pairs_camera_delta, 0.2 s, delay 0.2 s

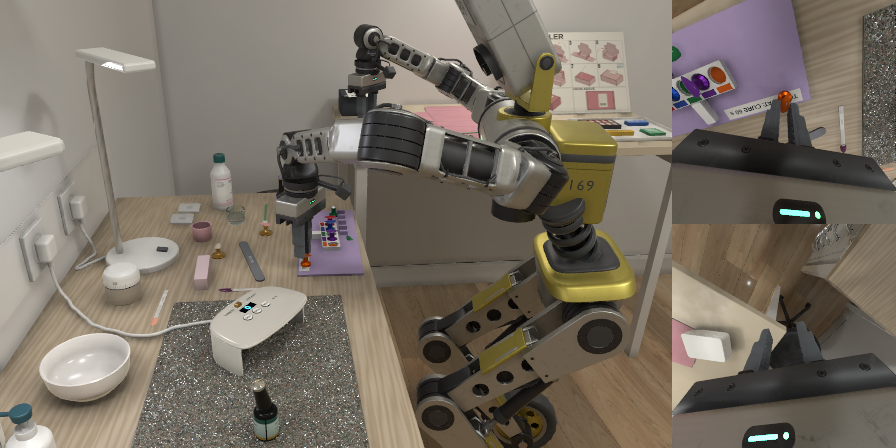R 82 -287 1577, 0 91 41, -62 32 -71, 35. L -66 50 1150, 0 91 41, -46 37 -81, 12. Base. Camera 1314, 0 -91 -42

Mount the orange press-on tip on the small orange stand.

R: position x=+0 y=+0 z=+0 | L: position x=+0 y=-7 z=-3 grip=-2 | base forward=+0 left=+0 turn_left=+0.0
